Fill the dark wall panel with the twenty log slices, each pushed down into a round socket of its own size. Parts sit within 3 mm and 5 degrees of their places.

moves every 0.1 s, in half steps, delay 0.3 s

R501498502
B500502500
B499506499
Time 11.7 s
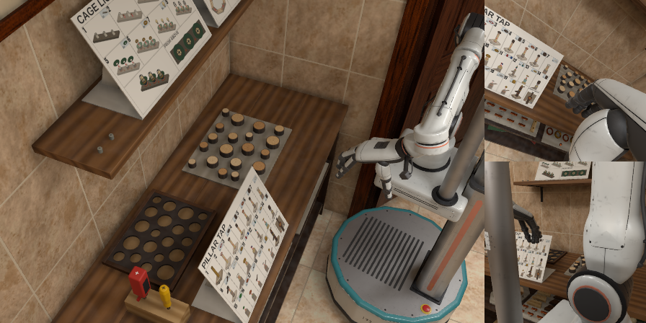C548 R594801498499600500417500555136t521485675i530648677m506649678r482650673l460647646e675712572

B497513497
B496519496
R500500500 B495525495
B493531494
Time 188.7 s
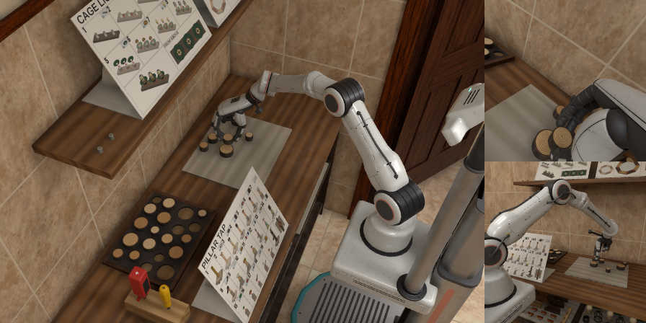C548 R484858601494599485401496515035t521537676i534593678m509594678r486558584l470558575e576747538

R468498388497476500500r500502498l500501499
R469498390498476501500
R467498391498476501500
R466498389497476500500
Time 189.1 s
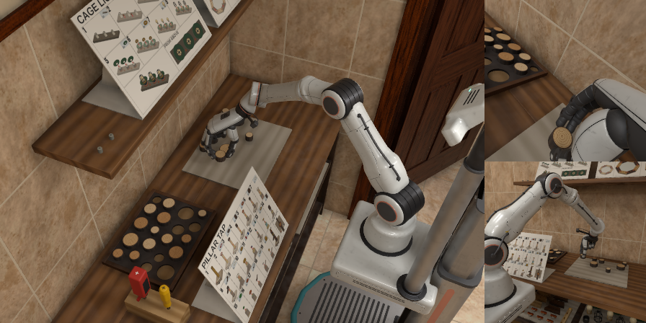C548 R478858581497599484400497500035t521537676i534593678m509594678r486558581l469559573e573743532

R469498390497478500500
R470498391498478501500
R470498391498478501500
R467498391498476501500
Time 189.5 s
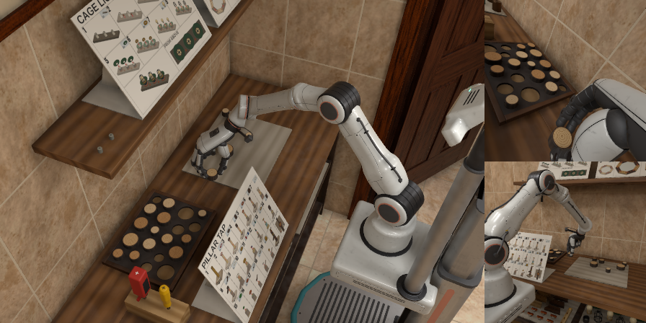C548 R470858557500599483402497482035t521537676i534593678m509594678r486560580l469559573e569740523

R468500393498476501500
R468502393497478500500
R472508402497480500500
R476514417498482501500
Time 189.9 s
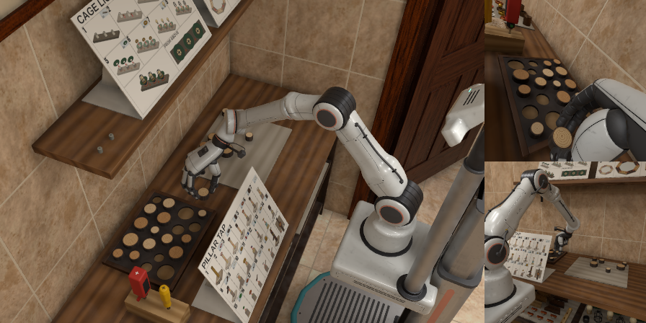C548 R463858533503599484406497465035t521537676i534593678m509594678r486560580l469559573e565739515

R485524440498486501500
R490528465498490501500
R498518487
R500504497
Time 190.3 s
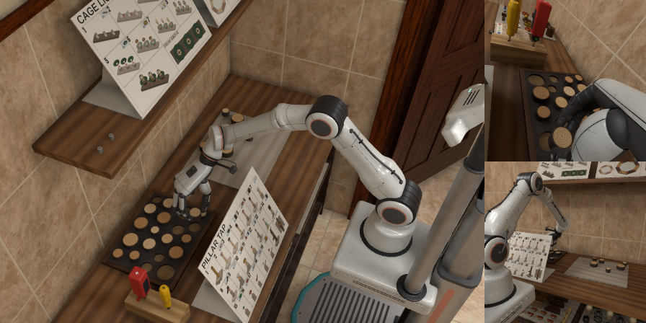C548 R457862512506599484413498450035t521537676i534593678m509594678r486560580l469559573e558741508

hold
hold
hold
hold
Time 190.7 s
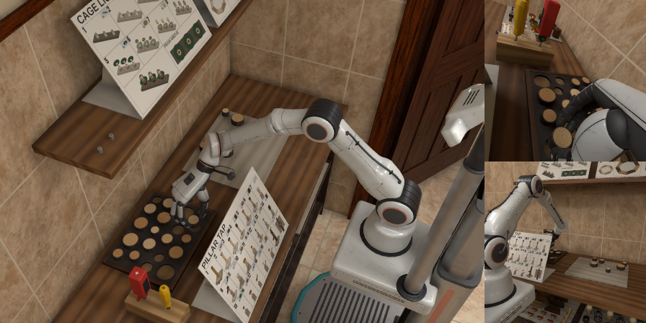C548 R456864509506598484414497449035t521537676i534593678m509594678r486560580l469559573e556743508

R504498502
R503498505
hold
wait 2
R504510499
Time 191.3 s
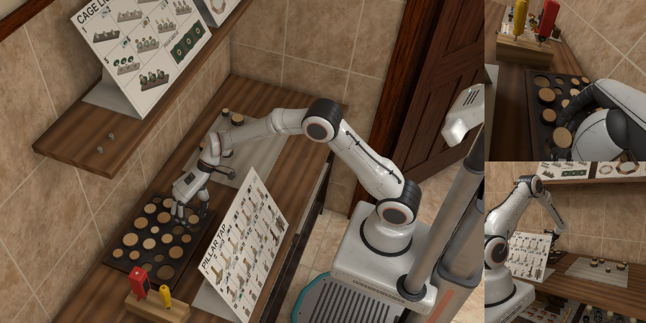C548 R457864510506598484414497449035t521537676i534593678m509594678r486560580l469559573e556743508

R504522499
R503524498
R502518499
R503512500
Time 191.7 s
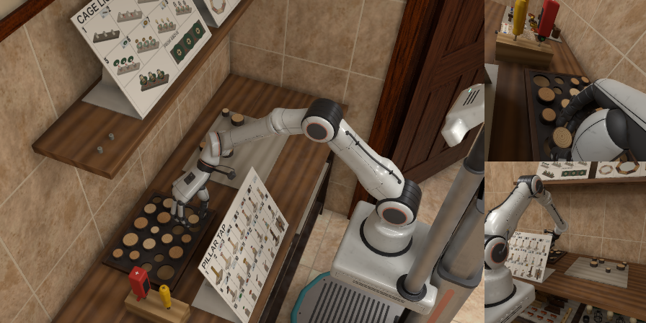C548 R457865510506598484414497449035t521537676i534593678m509594678r486560580l469559573e556743508

R503512500
R503512500
R502510499
hold
